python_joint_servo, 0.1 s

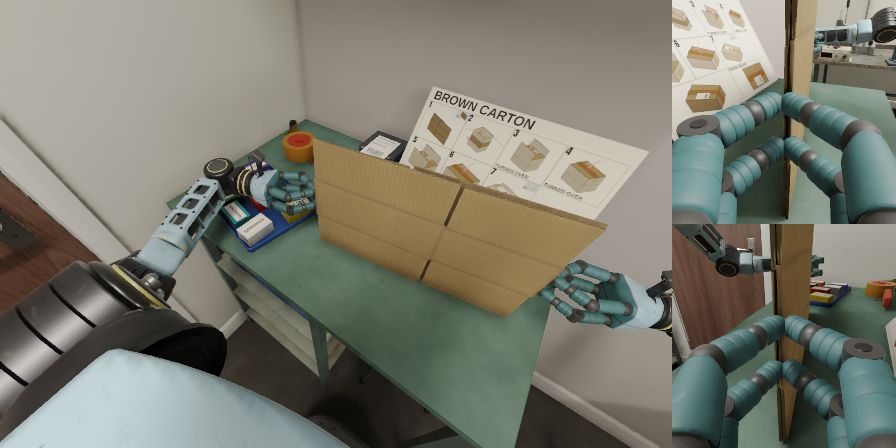R joints 46 29 -37 51 134 -100 -5, 506 -132 135, -28 96 0, 96 28 0, 0, tips 19 -6 131, 19 7 131, -19 5 132, -19 -7 131. L joints 4 43 14 77 130 -93 3, 455 333 135, 28 -96 0, -96 -28 0, 0, tips 19 5 130, 19 -8 130, -19 -7 130, -19 6 130. Torso joints 699. Base. Head 34 49. Camera 119 44 546, 55 36 -75, 55 -83 0
right.servo_j([0.807, 0.514, -0.649, 0.896, 2.345, -1.748, -0.089])
right.gripper.move(0.000)
right.move_thumb(0.019, -0.006, 0.131)
right.move_index(0.019, 0.007, 0.131)
right.move_middle(-0.019, 0.005, 0.132)
right.move_ring(-0.019, -0.007, 0.131)
left.servo_j([0.063, 0.744, 0.246, 1.342, 2.267, -1.625, 0.052])
left.gripper.move(0.000)
left.move_thumb(0.019, 0.005, 0.130)
left.move_index(0.019, -0.008, 0.130)
left.move_middle(-0.019, -0.007, 0.130)
left.move_ring(-0.019, 0.006, 0.130)
torso.move(0.699)
base.move(0.000, 0.000, 0.000)
head.move(0.585, 0.848)

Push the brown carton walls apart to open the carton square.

right.servo_j([0.800, 0.517, -0.646, 0.921, 2.346, -1.734, -0.078])
right.move_thumb(0.019, -0.003, 0.130)
right.move_index(0.019, 0.001, 0.129)
right.move_middle(-0.019, -0.002, 0.129)
right.move_ring(-0.019, -0.002, 0.129)
left.servo_j([0.057, 0.743, 0.249, 1.363, 2.268, -1.613, 0.064])
left.move_thumb(0.019, 0.003, 0.129)
left.move_index(0.019, -0.004, 0.129)
left.move_middle(-0.019, -0.003, 0.129)
left.move_ring(-0.019, 0.003, 0.129)
